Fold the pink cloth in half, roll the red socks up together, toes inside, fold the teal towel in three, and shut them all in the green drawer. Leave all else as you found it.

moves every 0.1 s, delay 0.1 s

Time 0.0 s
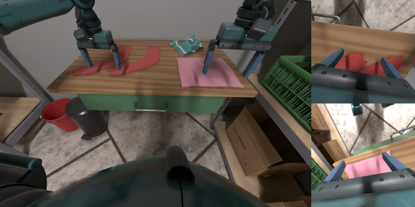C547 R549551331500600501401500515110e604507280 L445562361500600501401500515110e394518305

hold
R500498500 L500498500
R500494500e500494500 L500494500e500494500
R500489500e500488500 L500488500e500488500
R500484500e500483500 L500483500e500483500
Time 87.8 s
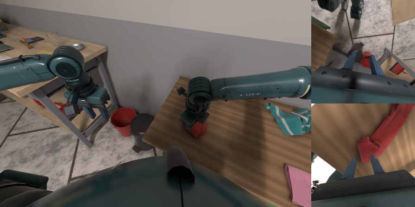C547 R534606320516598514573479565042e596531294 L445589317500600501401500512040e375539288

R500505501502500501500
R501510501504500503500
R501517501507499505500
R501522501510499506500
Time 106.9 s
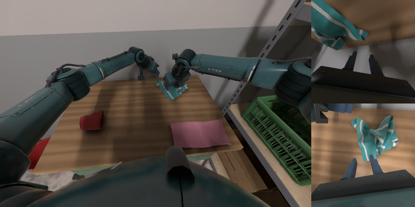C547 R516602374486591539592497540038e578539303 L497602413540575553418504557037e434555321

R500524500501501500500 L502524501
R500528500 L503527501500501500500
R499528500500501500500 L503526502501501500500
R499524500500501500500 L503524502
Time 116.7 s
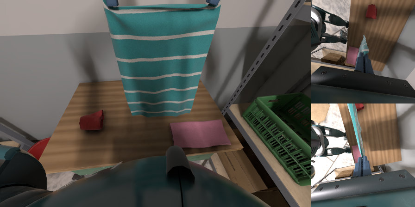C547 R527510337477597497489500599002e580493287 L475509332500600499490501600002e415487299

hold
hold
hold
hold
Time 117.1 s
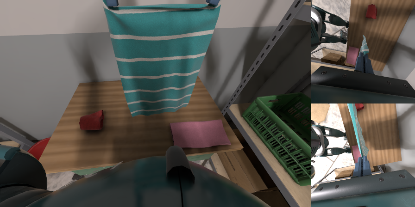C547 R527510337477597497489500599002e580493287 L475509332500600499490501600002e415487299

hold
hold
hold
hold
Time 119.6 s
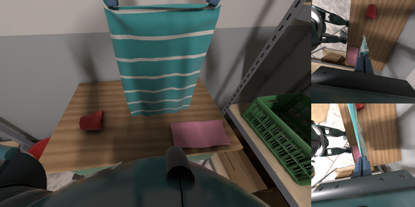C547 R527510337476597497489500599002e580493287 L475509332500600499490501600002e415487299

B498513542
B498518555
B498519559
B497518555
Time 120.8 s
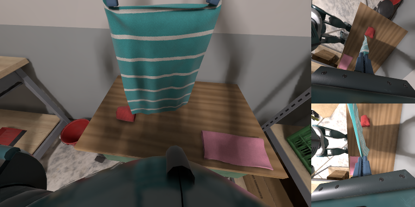C547 R527510337477597497489500599002e580493287 L475509332500600499490501600002e415487299

hold
R500500500500500500500 L500500500500500500500
R501500503501500500500 L501501504501500500500
R505502509503502499500 L502502510503501500500e504495497
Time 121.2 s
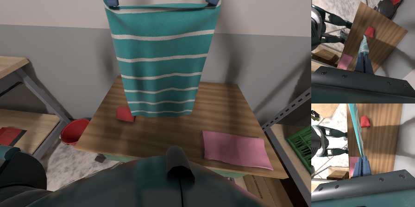C547 R527509337476597497489500599002e580493287 L475509332501600500490500600002e415487299

R509505517506504499500 L505504521506503501500e508493497
R512506526510505499500 L509504532510504500500e512497502
R514507533513506499500 L512506541513504500500e514502507
R515507537514507499500 L513507545514505500500e514504509
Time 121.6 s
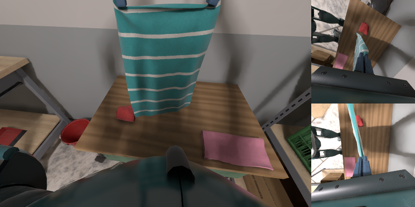C547 R530511346477597511494487599002e581494287 L479510345501599512495488599002e420485299

R516506537515507498500 L514507546515506500500e514504510
R516506538515507498500 L514506547515506500500e514505510
R516507537515507499500 L514506547515505500500
R516507538515507499500 L514506548515505499500
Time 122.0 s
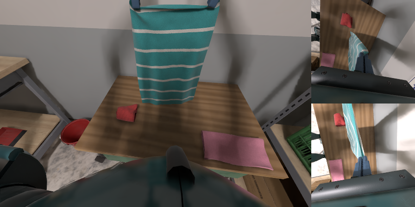C547 R536514362480592533503467594002e584496287 L485513364503595533504467594002e427488304

R516506537515506499500 L514507546515505499500
R515506535515506499500 L514506545515506500500
R514508527512506499500 L512507536513505500500
R510511515508505499500 L508510522509503500500
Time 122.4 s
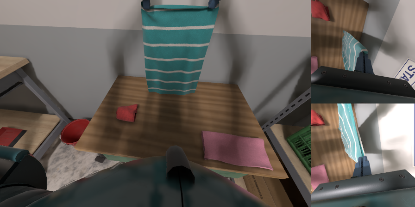C547 R541516375484584551509450586002e586499288 L491516382507586550510450586002e432492308

R505514501505503500500 L503514505505502500500
R501518488501502500500 L499516490501501500500
R499519479498501501500 L496517479498500500500
R498519475497501501500 L495517474497500501500e482498494
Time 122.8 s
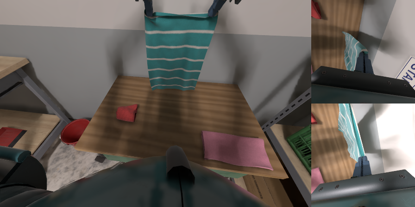C547 R541522371485583554512447584002e593501285 L491522379508585552512447584002e427494308

R497518471496501501500 L495517471496500501500e482497493
R496517468495501500500 L495515467496500501500e482498493
R495518465495501500500 L494516465495500501500e482500493
R495521462494500501500 L493519463494500501500e482501494
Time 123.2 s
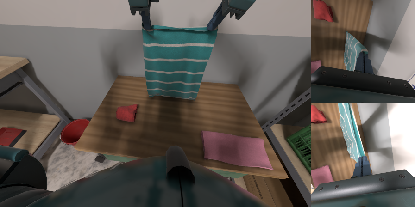C547 R539529358485585550512452587002e600502280 L489529365507588548513452587002e419492305

R495527460493500502500 L493526460493500501500e482503495
R495535458492501502500 L494534458492500501500e483505497
R494541457491501501500 L493540457491500502500e485508499
R493544456490500501500 L493543456490500502500e487509500
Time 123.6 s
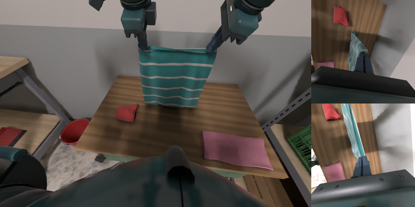C547 R537542340483590541513461591002e607505275 L487543348506592538514461591002e412495304

R493546455489500501500 L493544455490500502500
R494547455489501502500e511512494 L493545455490500502500
R494547455488501502500e510512495 L493546455489500502500
R494547455488500502500e508514498 L493545456488500501500
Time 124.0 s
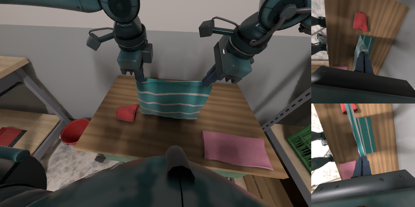C547 R534561322481594527514475596002e612510273 L484562329503597525514475596002e408499305

R494548455488500502500e507516500 L493545456487500501500
R494547455487500502500 L493546456487500502500
R494546456487501502500 L494545457487500502500
R494545459487501502500 L494543459487500502500
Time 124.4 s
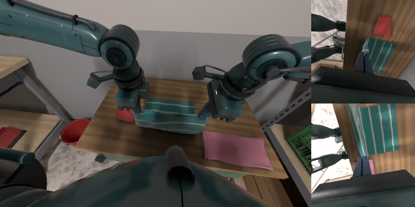C547 R532581303478597510514493599002e614518274 L481581311501600507514493599002e408506309

R495538466488500501500 L495537466489500502500e507517511
R497528475491500501500 L497527476491500501500e506513508
R499517485494500501500 L498516486494500501500e504508505
R499508492
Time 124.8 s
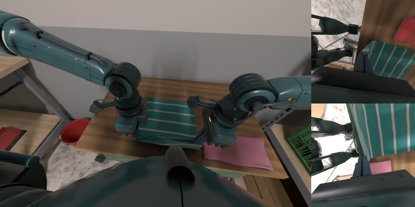C547 R530593293477597498514506599002e614524276 L480593300499600494514506599002e410512312

hold
hold
hold
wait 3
R502502507496501500500 L501502507496500501500
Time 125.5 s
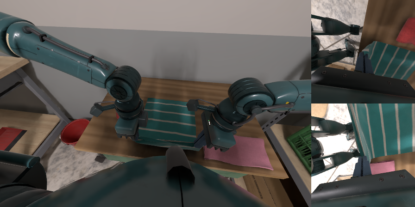C547 R530594292476597497514507599002e614524276 L480593300499600494514507599002e410512312

R504505515492502501500 L502505516491501501500
R506510526486502502500 L503511528486502502500
R507516533482502503500e489514516 L504517537482502503500
R508524538482502503500e482518522 L505524540481502504500
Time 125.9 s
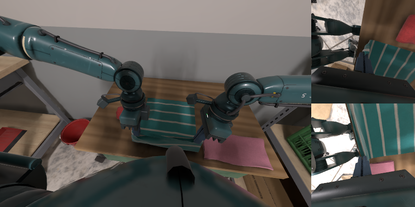C547 R532596300474595482516522596002e612529280 L481597309497598478516522596002e413520316

R509530538483502502500 L505530540482501504500
R508532533486501502500 L505532534486501503500
R507531528489500501500 L504531528489500502500
R506528521493499500500 L502528521492500502500e525524507
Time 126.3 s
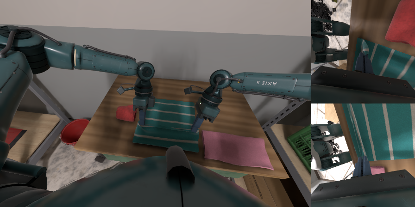C547 R534608315469587460516546587002e603539289 L484608324493589455516546587002e424534321

R505525516495499500500 L501525516495500502500
R504519511497500500500 L500519511497501502500
R503512507498500500500 L500513507
R503506504 L499506504500500501500
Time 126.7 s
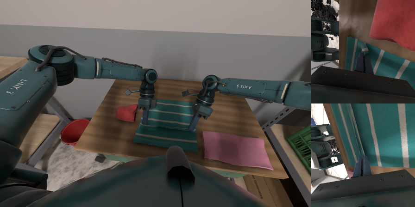C547 R535618321468583454515553584002e597546293 L485618330491585447515553583002e431541323

hold
hold
hold
R500500500500500500500 L500500500500500500500
hold
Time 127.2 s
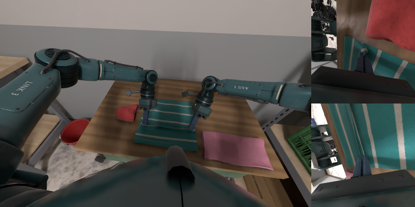C547 R535619322468582453515553583002e597546293 L485619331492585447515553583002e431542323

hold
hold
R500500500500500500500 L500500500500500500500
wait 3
R501500500500500500536 L500500500500500500536
hold
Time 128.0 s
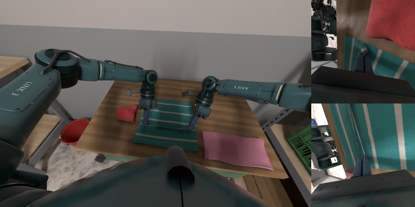C547 R535619322467582453515553583002e597546293 L485619331492585447515553583003e431542323

R500500500 L500500500
hold
hold
hold
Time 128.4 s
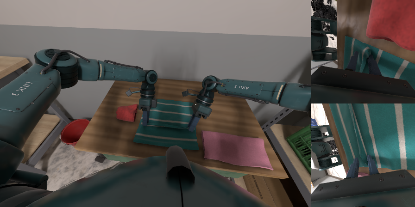C547 R535618322467582453514553583034e597546293 L485619331492585447515553583037e431542323

R501505501500500499500
R502505501500500498500 L499502502500500501500
R504505502500500498500 L498502503
R504504504500500498500 L499502505501501501500
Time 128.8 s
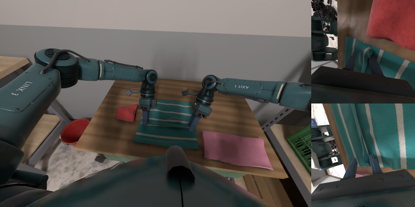C547 R535618322468582453515553583037e597546294 L485618331492585447515553583037e431542323

R503503505501499498500 L500500506
R502498508503499499500 L501494508503501500500
R503490512506500499500 L502487512506500500500
R503479517509500498500 L503478518510500499500
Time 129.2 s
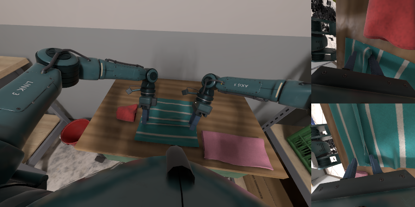C547 R536617325470584455515550585038e597544293 L485617334491586450515551585038e432539323

R504471523512500498500 L504472524512500498500
R507468533514499497500 L505469533513500497500e500476499
R509469541514499497500 L506471541514500497500e505478499
R511479548515499496500 L506481549515500497500e511487500
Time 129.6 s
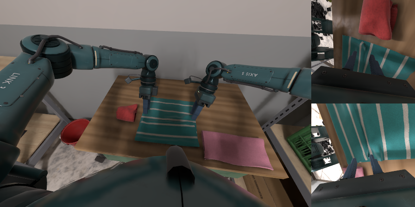C547 R539605337473592472516533593038e596535294 L487605346494594467517534593038e432530323

R513492551515500495500 L506493553516500497500e514497501
R513507551515500495500 L506508552515500497500e519507503
R512517545514499496500 L506518546513500498500
R509519532510499497500 L504521533510500499500
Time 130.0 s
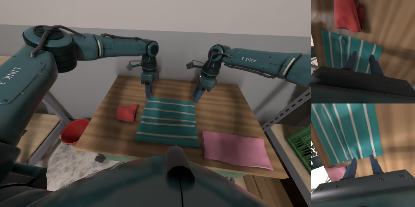C547 R544603358479597492517512598038e590536298 L489603368498599488517512598038e439532323

R506515520506500498500 L502516520507500499500
R502509509503500499500 L501509509
hold
hold
